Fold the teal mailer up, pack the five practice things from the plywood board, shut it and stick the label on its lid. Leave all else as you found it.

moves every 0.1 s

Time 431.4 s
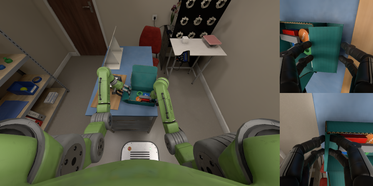C557 R536673342501598517400500505002t518493645i518511646m482509645r482490646e552636260 L473671355545589495412545512066t519541647i518458647m482460646r482540647e452634284 E500557

L500504499499500491500t500501500i500498499m500498500r500502500
L501504499499500490500t500501500i500498499r500502500
L503503499499500489500t500499500m500501500r500499500
L504503498498500489500t500498500i500503500m500503500r500497500
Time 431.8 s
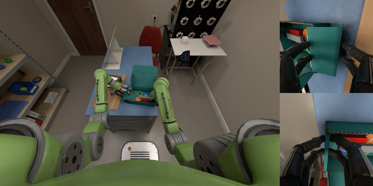C557 R536673342501598517400500505002t518493645i518511646m482509645r482490646e552636260 L474673355557582493419557511070t519542647i518456646m482458646r482542647e450634284 E500557

L504502498499500489500t500494499i500509500m500509499r500491499
L504502498499500489500t500489499i500516499m500516498r500484498
L504501498499500490500t500485497i500522496m500522496r500479496
L504501498499500492500t500500501i500502500m500500501r500500501
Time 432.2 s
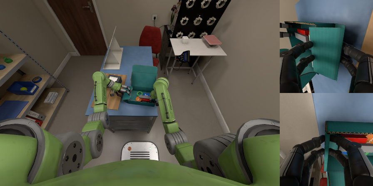C557 R536673342501598517400500505002t518493645i518511646m482509645r482490646e552636260 L476673355569572491429569510049t519533646i518468645m482468645r482532646e448634284 E500557

L505501498499500492500t500502501i500497501m500496501r500504501
L508500497499500497500t500506502i500493502m500492502r500507502
L509496496500500503500t500501500r500503500
L510495495501500508500i500499500m500499500
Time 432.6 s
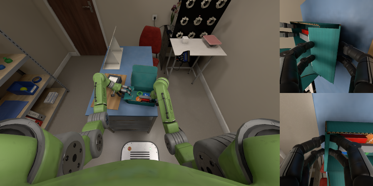C557 R536673342501599517400500505002t518493645i518511646m482509645r482490646e552636260 L479673354572569491432573509055t519535647i518465647m482464647r482536647e449635284 E500557

L509496496502500510500
L509497497502500510500t499500500
L509497497502500510500i500501500m500501500
L509499496502500513500t500496499i500505499m500505499r500495499
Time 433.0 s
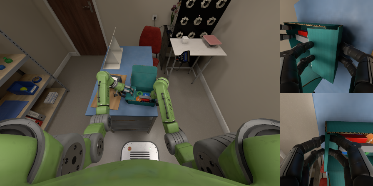C557 R536673342501598517400500505002t518493645i518511646m482509645r482490645e552636260 L482672353561579493422562510056t518536647i518464646m482464647r482537647e452635282 E500557

L509501496502500516500t501491498i500512498m500512498r500488498
Rt500531478r501541471 L509503497502500518500t501491498i500512498m500512498r500487498
L509503497502500519500t500496499i500505499m500505499r500493499
L507503497503500518500t500495500i500505500m500505500r500493500
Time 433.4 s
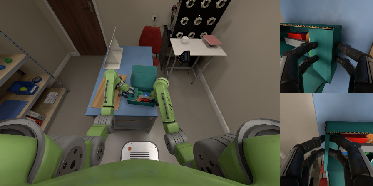C557 R536673342501598517400500505002t518493645i518511646m482509645r482490645e552636260 L485674352540591495409541511039t519529645i518474645m482474645r482529645e458636280 E500557

L505505498503500516500i500503500
L503507498502500515500t500498500i500501500m500501500r500497500
L504508498502500515500t500502501i500496502m500496502r500501501
L503508498501500512500t500501501i500495502m500495502r500501501
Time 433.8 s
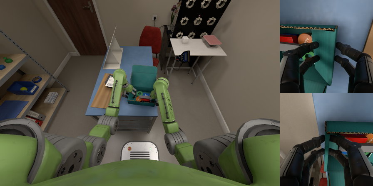C557 R536673342501598517400500505002t518493645i518511646m482509645r482490646e552636260 L486676352519598498403519512037t519528646i518475645m482476645r482528646e463636280 E500557

L501507499501500509500t500502501i500497501m500497501
L499507499501500507500t500494499i500510498m500510498r500490498
L498505500501500507500t500490498i500516496m500516496r500484496
L498505500501500507500t500494499i500510498m500510498r500490498
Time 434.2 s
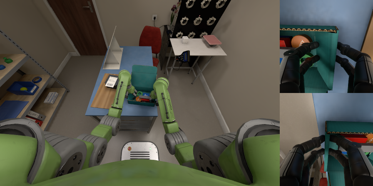C557 R536673342501598517400500505002t518493645i518511646m482509645r482490646e551636260 L485679352507600499401507512030t519525646i518479645m482479645r482525646e465636279 E500557

L499505499501500507500t500493498i500507498m500508498r500489497
L500503499501500505500i500504499r500490497
Lt500492498i500507499m500507498r500487497
Lt500492498i500507499m500507498r500487497
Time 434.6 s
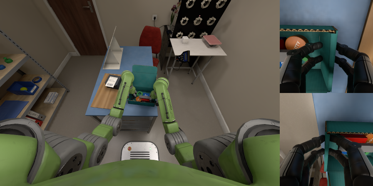C557 R536673342501598517400500505002t518493645i518511646m482509645r482490646e552636260 L484680352500600501401500512020t519521645i518484644m482485644r482520645e466636279 E500557

Lt500495499i500505499m500506499r500490498
Lt500498500i500501500m500502500r500494499
Lt500500501i500499501m500499501r500497500
Li500498501
L500502499499500497500t500491497i500509497m500510497r500485495
L498502499499500494500t500486494i500516493m500516493r500479491
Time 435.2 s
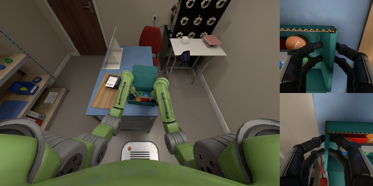C557 R536673342501598517400500505002t518493645i518511646m482509645r482490646e551636260 L484680352502600500401502512019t519520645i518484645m482485645r482520645e466636280 E500557

L497501499499500492500t500484494i500520492m500519492r500476491
L497500499499501491500i500520492m500520492r500476491
L497500499498501491500t500485495i500520491m500521491r500476491
L496500499498500491500t500485494i500523489m500523489r500476490
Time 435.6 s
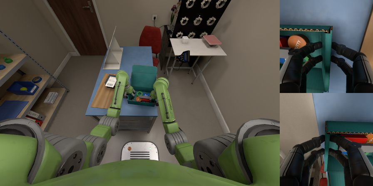C557 R536673342501598517400500505002t518493645i518511646m482509645r482490646e552636260 L483680352514599499402514513015t519516644i518485645m482485645r482516644e463637279 E500557

L496500500499500491500i500525488m500525488r500476490
L496500500499500491500t500486494i500525487m500525487r500476489
L497500500499500492500
L497499500499500492500t500485493i500522488m500522488r500475488
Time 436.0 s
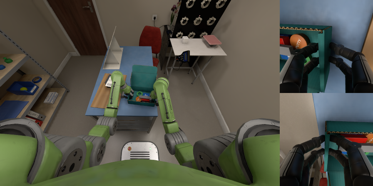C557 R536673342501598517400500505002t518493645i518511646m482509645r482490646e552636260 L482680352525597497404525512004t519512643i518491643m482492643r482512643e460637279 E500557

L497499500499500494500t500484493i500523487m500524487r500474488
Li500525486m500525486r500474487
L499499499t500484493i500528484m500528484r500474487
Lt500484492i500529482m500530482r500473486
Li500530481m500531481r500472485
Lt500483491i500531480m500532480r500471484
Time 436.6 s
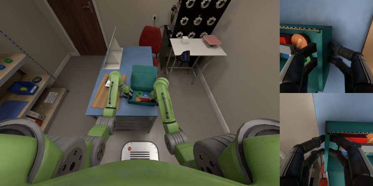C557 R536673342501598517400500505002t518493645i518511646m482509645r482490646e551636260 L481680352529596497405529512004t519510643i518490644m482491644r482510643e459637279 E500557

Lt500482490i500532479m500533478r500470483
Lt500481490i500533478m500533477r500469482
L500499499500501501500t500480489i500534477m500534476r500468481
L500500499501501506500i500535475m500535475r500468480
L501501499502500511500t500479488i500536474m500536474r500467479
L502502499502500514500
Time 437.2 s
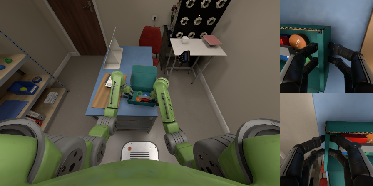C557 R536673342501598517400500505002t518493645i518511646m482509645r482490646e552636260 L481680352520598498403521512003t519510643i518491644m482491644r482510643e461637279 E500557

L502503499502500514500t500478487i500537473m500537473r500465478
L502505499502500514500
L502505499501500513500
L501505499500500508500i500536476r500464477
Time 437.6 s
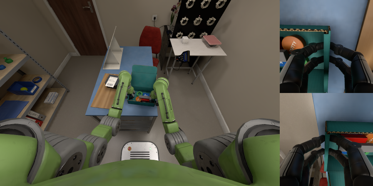C557 R536673342501598517400500505002t518493645i518511646m482509645r482490646e551636260 L482680353501600501401501513003t519511643i518492642m482492643r482511644e465637280 E500557

L500505499t500477486i500535476m500535475r500464476
hold
hold
Lt500484491i500524486m500524486r500474486
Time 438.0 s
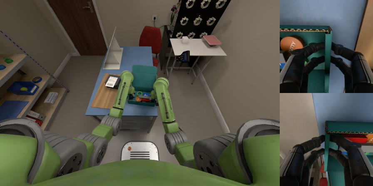C557 R536673342501598517400500505002t518493645i518511646m482509645r482490646e551636261 L482680353498600501401498513003t519511643i518492642m482492642r482511644e465636280 E500557

Lt500496499i500506498m500506498r500493498
Lt500501500i500500501m500500501r500500501
Lt500501500i500499500m500499500r500501500
Lt500501500i500499500m500499500r500501500
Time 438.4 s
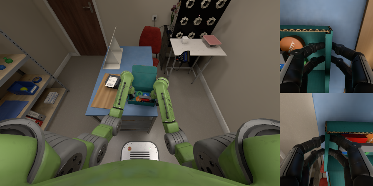C557 R536673342500598517400500505002t518493645i518511646m482509645r482490645e551636260 L482681353498600501401498513007t519513644i518490643m482490643r482513645e465636280 E500557

Lt500502499i500498499m500498499r500501499
Lt500508501i500491501m500490501r500508500
Lt500513502i500484503m500483503r500514502
Lt500510502r500512502
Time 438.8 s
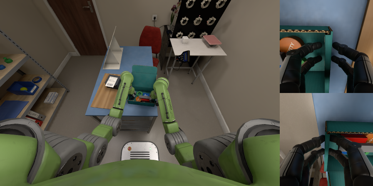C557 R536673342501598517400500505002t518493645i518511646m482509645r482490646e551636260 L482682352498600500401498513027t519523645i518479645m482479645r482522645e465637279 E500557

Lm500491502
Lt500502501
hold
Rm500459469r500541472 Lt500501501i500499501
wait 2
Re500506502 L500481498t500501500i500499500m500498501r500501501e501500504
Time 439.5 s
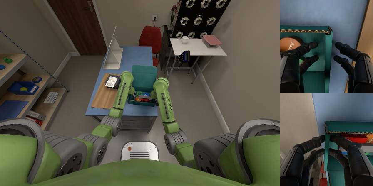C557 R536673342501598517400500505002t518493645i518511646m482509645r482490646e551636260 L482682352498600500401498513038t519527647i518473647m482474646r482527646e465637279 E500557

L500463496
L501454495501499499500m500499500r500501500
L503456494502497499500t500502500i500498500m500498500r500502500
L506460492504493497500t500508500i500492500m500493500r500508500
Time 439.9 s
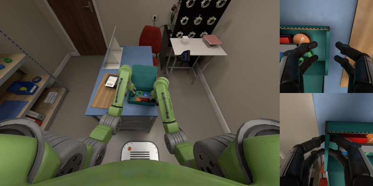C557 R536672342501598517400500505002t518493645i518511646m482509645r482490646e551636260 L482665351499600502401499511040t519528647i518472647m482472647r482528647e466631280 E500557

Rt500525485i500464477m500467478r500532481 L510464490506489496500t500513500i500487500m500487500r500513500
Rt500509496i500486494m500487494r500512495 L513469488507486494500t500517500i500483500m500483500r500517500
R500499499t500499500i500500501m500500501r500500501 L515472488508485493500t500518500i500482500m500481500r500518500
R501485497t500499500i500501500m500501500r500499500 L516473491508484493500t500518500i500481500m500481500r500519500
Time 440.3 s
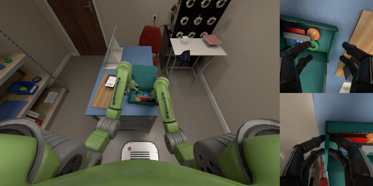C557 R536671342501599517400500505005t518491646i518512646m482510646r482489646e551636260 L487651347505599513400506493075t519546647i518455647m482455647r482545647e466627274 E500557

R502471496499502501500i500499500m500499500r500501500 L515473495507484493500t500517500i500481500m500481500r500519500
R504466497498505503500i500499499m500499499r500501499 L513474500507484492500t500516499i500482499m500483499r500518499
R508475497496509505500t500497499i500502499m500502499r500497499 L512476504506484491500
R511486497494513507500t500489500i500510499m500509499r500490500 L511477506506484491500
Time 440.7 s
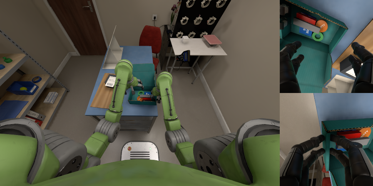C557 R538661340498599514401496512009t518489646i518514646m482514647r482488646e552630262 L493641347511596525406519472116t519566646i518434647m482434647r482566647e466625271 E500557

R513494497493515508500t500481499i500517499m500516498r500484500 L511477508506484491500t500502500i500498500r500502500
R514498498492516509500t500479501i500519501m500519500r500481501 L511477509506483491500m500499500
R515499498492516509500t500482501i500519501m500519501r500481501 L511476509506483490500
R515499498493517509500t500484501i500518501m500518501r500481501 L511476508506484490500
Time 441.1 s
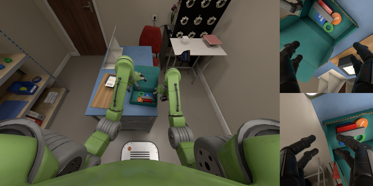C557 R543660340488599505407487534051t518466646i518533647m482532646r482469647e554625264 L498631351516592536418533453120t519568646i518432646m482432646r482568647e468623273 E500557

R514499497493517509500t500486500i500516500m500516500r500483500 L511477508506484491500
R512499498493516509500i500510500 L511477510505484491500
R510500499492516509500t500495500 L511477513505483491500
R507501501492516509500 L511477520503483491500
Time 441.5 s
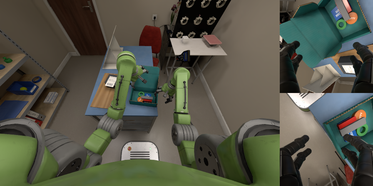C557 R548659339476597499420481557079t518453647i518548647m482547646r482453647e557620266 L502622357518586547437547438120t519568646i518432647m482432646r482568647e470621276 E500557

R504502502493516509500 L512479526501483491500
R503502503493516508500 L512478532500483491500
R502502503493517508500 L512479535499483491500
R502502503493517509500 L512478537499483491500
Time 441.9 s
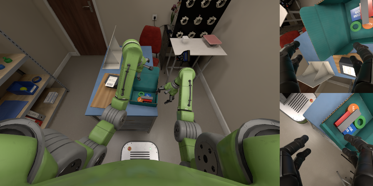C557 R549660340463593495438479576080t518452647i518548647m482547646r482453647e559617268 L508613369516585551460553425120t519568646i518432647m482432646r482568647e475613285 E500557

R501502503493516509500 L512479537499483492500
R501502503493516509500 L512480538498484492500
R501502502493516509500 L511484540497485493500
R501503502493517509500 L509490544494489496500
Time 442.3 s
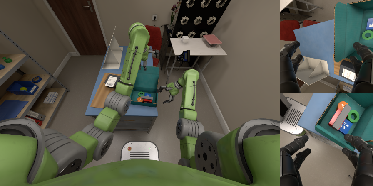C557 R549661342451587496460482590080t518452647i518548647m482547646r482452647e562616270 L512606386513585551484552416120t519568646i518432647m482432646r482568647e480600298 E500557

R501502503493517509500 L508497547492494498500
R499503503492516509500 L506503546492498500500
R497503503493516509500 L504507539493499500500
R494504503493516509500 L500505522
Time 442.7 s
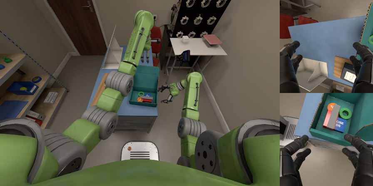C558 R548663343440580499484489598080t518452647i518548647m482547646r482452647e563616269 L515607404511591540490541409120t519568646i518432647m482432646r482568647e483581312 E500557

R492504503493516509500 L498501507
R490503503493516509500 L498500498501501500500
R491503503493516508500
R495503502496510506500
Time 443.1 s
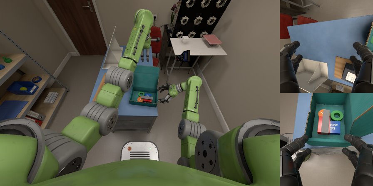C557 R545664346431572506508499600080t518452647i518548647m482547646r482452647e564617268 L515607406511591540490541409120t519568646i518432647m482432646r482568647e483580314 E500557

hold
hold
hold
hold
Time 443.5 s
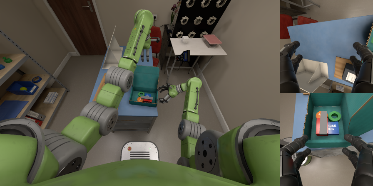C558 R545665346429570508511500599080t518452647i518548647m482547646r482452647e564617268 L515608406511591540489541409120t519568646i518432647m482432646r482568647e483580314 E500557

hold
R497498498 L498498497
L497498497
hold
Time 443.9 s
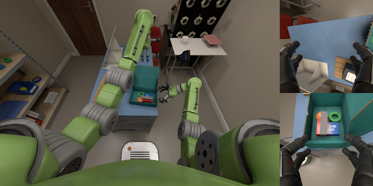C558 R544664346429570508511500599080t518452647i518548647m482547646r482452647e563617268 L515607406511591540489541409120t519568646i518432647m482432646r482568647e483580314 E500557

hold
hold
R503506497500501499500
R508512494
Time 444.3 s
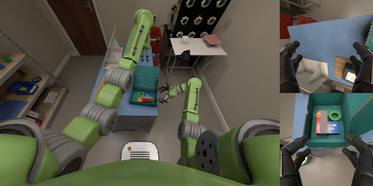C558 R545666345430571508512500599080t518452647i518548647m482547646r482452647e564618267 L515607405511591540489541409120t519568646i518432647m482432646r482568647e483580313 E500557

R508517494
R505517496500501500500
R500517497
R496515499
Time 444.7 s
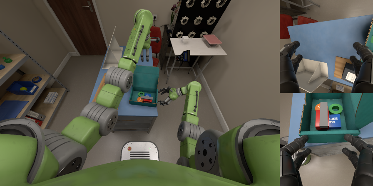C557 R547673344430571509513500599080t518452647i518548647m482547646r482452647e564620267 L515607406511591540489541409120t519568646i518432647m482432646r482568647e483580314 E500557

R494512500499499499500
R494503503500497499500
R495499504500496499500
R495499504500496500500
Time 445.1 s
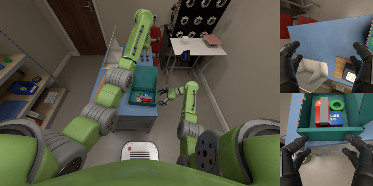C558 R545675346430571506509500600080t518452647i518548647m482547646r482452647e564621269 L515607405511591540489541409120t519568646i518432647m482432646r482568647e483580313 E500557

R495499504500496500500
R494499504500496500500
R494499504500496500500
R495499504500497500500
